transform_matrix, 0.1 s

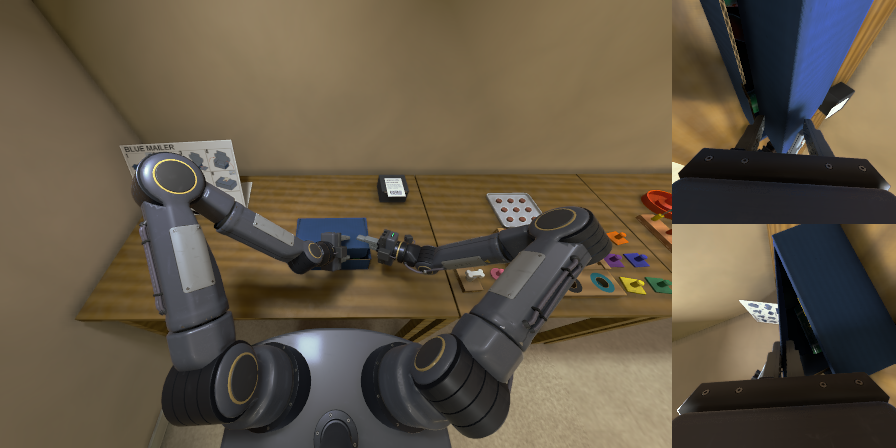R 466 -86 121, 44 88 -18, -31 -4 -95, 6. L 437 -35 119, 53 -50 -68, 79 -1 62, 55. Base. Head 0 53. Camera 47 -1 773, 60 0 -80, 0 -100 0
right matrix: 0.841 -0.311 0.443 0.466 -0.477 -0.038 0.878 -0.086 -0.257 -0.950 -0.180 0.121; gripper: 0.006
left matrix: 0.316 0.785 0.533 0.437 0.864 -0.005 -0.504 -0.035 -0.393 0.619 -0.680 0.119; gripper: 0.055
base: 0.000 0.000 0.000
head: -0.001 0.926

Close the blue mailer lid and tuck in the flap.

right matrix: 0.846 -0.299 0.441 0.465 -0.472 -0.038 0.881 -0.087 -0.247 -0.953 -0.174 0.118; gripper: 0.024
left matrix: 0.312 0.791 0.526 0.426 0.864 -0.006 -0.503 -0.028 -0.395 0.612 -0.685 0.119; gripper: 0.070
